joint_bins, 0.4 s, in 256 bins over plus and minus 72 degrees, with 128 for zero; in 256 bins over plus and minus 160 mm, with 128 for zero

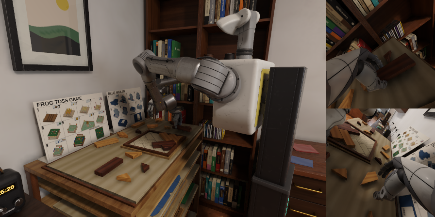R joints 83 43 -88 59 139 -61 -76, 742 -175 106, 0 4 -100, -5 100 4, 54, tips 13 16 134, 26 86 136, 7 86 135, -11 43 71. L joints 104 15 -127 90 -18 -4 133, 521 -191 57, 1 -4 -100, -26 96 -4, 39, tips 14 -23 134, 25 -78 135, 7 -78 135, -11 -44 65. Torso joints 774. Base. Camera -177 790 449, 63 -74 -22, -76 -65 1

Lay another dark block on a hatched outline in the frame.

128 128 128 128 128 128 128 132 128 128 128 128 128 128 128 128 128 128 128 128 137 140 118 150 130 112 137 60 128 128 128 128 128 128 128 128 128 128 127 126 128 128 128 128
